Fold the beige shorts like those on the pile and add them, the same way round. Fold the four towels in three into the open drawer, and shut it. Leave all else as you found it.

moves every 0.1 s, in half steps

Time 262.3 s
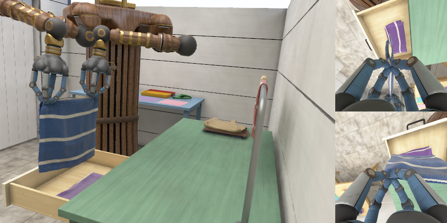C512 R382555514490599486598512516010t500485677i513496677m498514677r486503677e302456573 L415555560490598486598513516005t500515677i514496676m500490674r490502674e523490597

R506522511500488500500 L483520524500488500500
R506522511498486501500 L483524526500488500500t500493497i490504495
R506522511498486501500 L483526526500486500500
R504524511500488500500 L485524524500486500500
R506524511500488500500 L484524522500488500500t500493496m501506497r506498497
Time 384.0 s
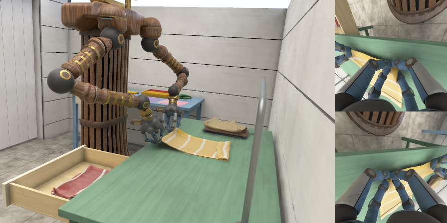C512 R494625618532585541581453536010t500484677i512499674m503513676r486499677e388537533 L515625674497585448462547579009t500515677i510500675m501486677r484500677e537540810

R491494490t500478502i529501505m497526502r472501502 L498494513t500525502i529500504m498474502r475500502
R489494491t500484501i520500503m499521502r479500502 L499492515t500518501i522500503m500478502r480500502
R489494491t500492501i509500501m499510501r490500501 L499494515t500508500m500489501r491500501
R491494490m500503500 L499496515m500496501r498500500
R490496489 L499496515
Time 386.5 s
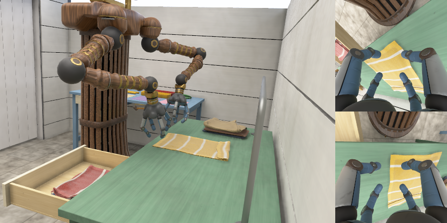C512 R495608606519596521587474541084t500448679i552500679m500552678r448500679e405524523 L522608678489591460516542589085t500552679i552500679m500448679r448500679e567498792

R525492498491500505500 L515492476504524492500
R525494498492502507500 L517494476503524491500
R527496498489502506500 L519496475503524491500e533450426
R527496500489500506500 L519498473504522492500e528450424
R529498499489500506500 L519500473504522492500e523454421
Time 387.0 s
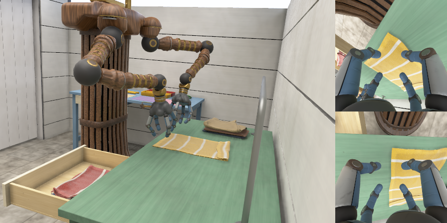C512 R502607605513598512589483543084t500448679i552500679m500552678r448500679e421525522 L527607671488593466539536585085t500552679i552500679m500448679r448500679e576485772

R529502499489500506500 L518502471503524491500
R529504499489502506500 L521502472503524491500
R531506498490502507500 L521504472504524492500
R531506498490500507500 L521506472504524492500
R529508499491500505500 L521508472503522491500
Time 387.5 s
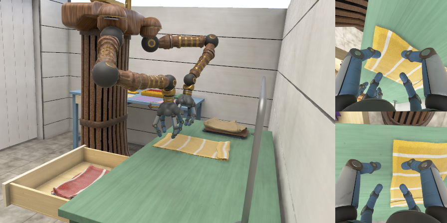C512 R510609603506600503590493543084t500448679i552500679m500552678r448500679e439526523 L533609663488595472560530575085t500552679i552500679m500448679r448500679e580474752

R529508499491502505500 L521508474503522491500e504486446
R529510499489502506500 L520510477503524491500e503504463
R528512497489500506500 L520512479503524491500e503514472
R528512497489500506500 L521514481504522492500e503522478
R528514497489502506500 L521514481504522492500e503526484
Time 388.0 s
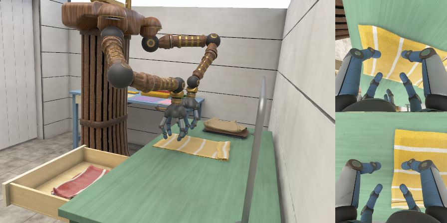C512 R519612602501600494590502542084t500448679i552500679m500552678r448500679e453526527 L539612656490597478577522560085t500552679i552500679m500448679r448500679e581475742

R527516498489502506500 L520516483503524491500e502534487
R524516496489500506500 L518516484503524491500e502524480
R522518497489500506500 L519518488503522491500e501522477
R520518496491500505500 L518518490503522491500e502526487
R512510498495500504500 L509510495e501522496
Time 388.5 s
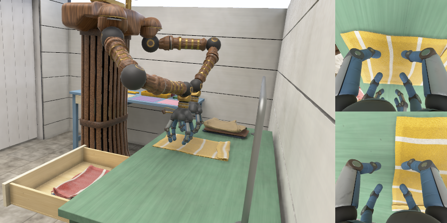C512 R525617600495599485590511541084t500448679i552500679m500552678r448500679e465527531 L545617652493598483590513542085t500552679i552500679m500448679r448500679e581482738

Le499512498
hold
hold
R499504503 L499504503
R499510504 L499510504
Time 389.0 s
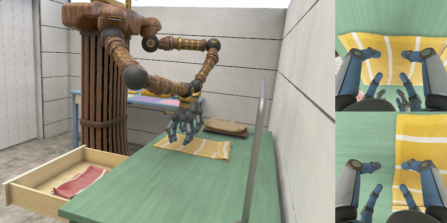C512 R526618600494598484590512541084t500448679i552500679m500552678r448500679e466527532 L545618652494598484590512541085t500552679i552500679m500448679r448500679e581483738

R499514504 L500516506500502500500
R499516504 L500516506
R500518506 L500518506
R500518506 L500520506
R502518506 L500520506
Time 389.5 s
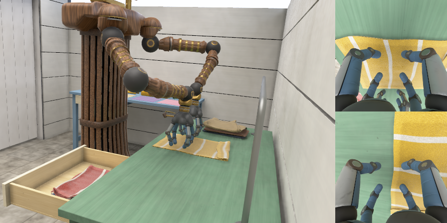C512 R526623601494598484590512541084t500448679i552500679m500552678r448500679e467530533 L546623653494598484591512540085t500552679i552500679m500448679r448500679e582487739

R502520506 L500518506
R502518506 L502518506
R499516504 L500518506e499532515
R499514504 L500514506e497540524
R499512504 L499510504e497530518
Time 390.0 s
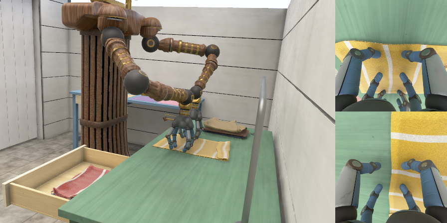C512 R527628602494598484590512541084t500448679i552500679m500552678r448500679e468533535 L546628654494598484591512540085t500552679i552500679m500448679r448500679e581494742

L499506503e498518507
Rm500501501 L499502503e499510503
Le499504498
Li501501501
Lm500502500
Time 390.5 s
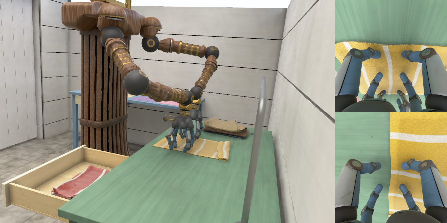C512 R527628602494599484590512541083t500448679i551500678m500551679r448500679e467533535 L546628655494599484591512540084t500552679i551499678m500448679r448500679e581496743

R499502503t500504499i496500499m500496499r505500499 Lt500497499i496501499m500506498r505500499
Rt500502500i499500500m500498500r502500500 L499502503t500495499i495501499m500508498r507500499
R501502504t500502500i498501500m501497500r503500500 Li495501499
Rt500503499i495501499m501495499r505500499 L499500503i496501499m500504499r504500499
Rt500500501i500501501m501501501r500500501 Lt500498500i497500500m500503500r503500500
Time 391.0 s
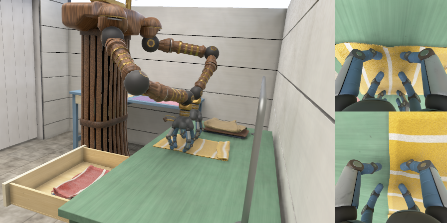C512 R527629603494599484590512541077t500451679i549499678m499548678r451500679e468534536 L546629655494599484591512540072t500547678i547500677m500455677r454500678e581496743

R498500501t500499500r499500500 Li499500500m500501500r501500500
Rt500500501i501501502m501502502r499500501 L496500501i499500500
Rm501502501 Lt500499500
R499500503t500501500i502500501 L499500503i500500501m500499501
Rt500501500i500500501m501500501r501500500 Lt500499500i499500500m500501500r501500500
R499502503r501500500 L499500503t500498500i498500500m500502500r502500500
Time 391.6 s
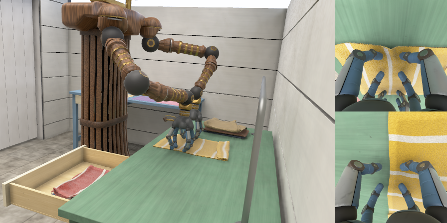C512 R527629603494599484590512541075t500452679i547500679m499547679r452500679e468534536 L546629655494599484591512540070t500545678i545500677m500456678r456500678e581496744

R499502503t500502500i499500501m501499501r502500500 L499500503t500498500i497500500m500503500r503500500
R499502503t500504499i496501499m501496499r506500499 L499500504t500497500m500503500
R499502503t500502500i499501500m501498500r503500500 Li497500500m500503500r503500500
R499502503t500503499i496501499m501496499r504500499 L499502503t500497499i497501499m500503499r503500499
R501502502t500503499i495501499m501495499r504500499 L499502503t500498500i497501500m500503500
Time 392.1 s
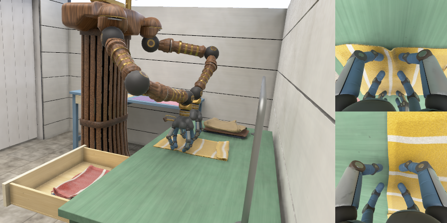C512 R527629603494599484590512541069t500455679i544499678m499544678r456500679e468534536 L547629656494598484591512540063t500542678i541499677m500460678r459500678e581496744

R501502502t500501500i499501500m501499500r502500500 L499500503t500498500r502500500
R499500503t500503500i496501499m501496499r505500499 L499500503m500502500
R499500503t500498501i502501501m501502501r499500501 L499500503t500498500i498500500m500502499r502500500
Rt500502500i497501500m501496500r504500499 L499500503t500498500i498500500r502500500
Rt500500501i502500502m501501502r498500501 L499500503
R499500503t500503499i498500500m501498500r503500499 L499500503m500501500r502500500
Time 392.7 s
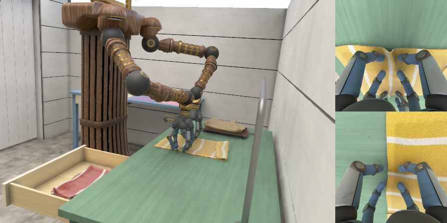C512 R528629604494599484590512541062t500458679i540499678m499540678r459500678e469534536 L547629656494599484591512540056t500539678i538499677m500463677r462500677e581496744

Rt500501500i501500501m501501501r499500501 L499500503t500498500i498500500m500502500
R499502503t500502499i498501499m501498499r503500499 Lr502500500
Rt500503499i496501499m501495499r505500499 L499500503m500502500
R499502503t500499500i501501500m501500500r501500500 L499500503t500498500i498501500m500502500r502500500
R499500503t500502499i497501499m501497499r503500499 L499500503t500499500
Rt500499501i502501501m500503501r497500501 Li500501500m500500501r500500501
Ri501501501m501501501r501500500 L499500503t500499500i499500500m500502500r501500500
R499500503t500501500i498500500m500497500r503500499
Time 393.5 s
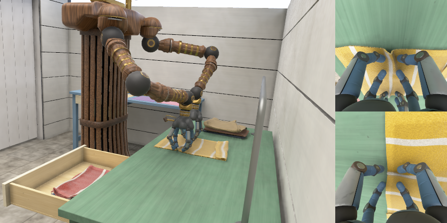C512 R528629604494599484590512541057t500460678i537500677m499537677r462500678e469534537 L547629657494598484591512540051t500536677i535500677m500466677r465500678e581496745

Rt500499500i503500501m500503501r498500500 L499500503m500501500
Rt500502500i498500500m501498500r503500500 Li500501501
Rt500500501i502501502m501502502r498500502 Lt500501501i501501501m500498501r499500500
Rt500501500i500501500m501500500r501500500 Li502501501
Rt500503499i496501499m501495499r504500499 Lr498500501
Rt500501500i502501501m501503501r499500500
Ri501500501m500501501r500500501 Lm500499501
R501500502t500502499i497500499m500497499r503500499 L499502503i502500501m500498501
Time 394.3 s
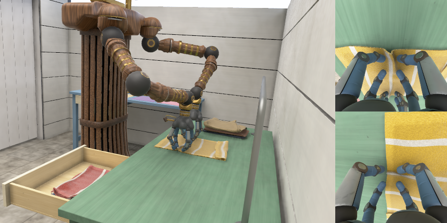C512 R528629604494599484590512541054t500462678i536500678m500535678r464500679e469534537 L547629657494598484591512540051t500535678i535500677m500465678r464500678e581496745

Rt500499500i502500501m500502501r499500500 L499502504i501500501m500501500r501500500
R499502504t500502500i498500500m500498500r504500499 Lt500498499i497500499m500505498r505500498
Rt500502499i497501499m500497499r503500499
R499500503t500503499 Li497501499
Rt500500501i502501502m501503502r497500502 Lt500499500
Rt500499501i501500501m501501501r500500501
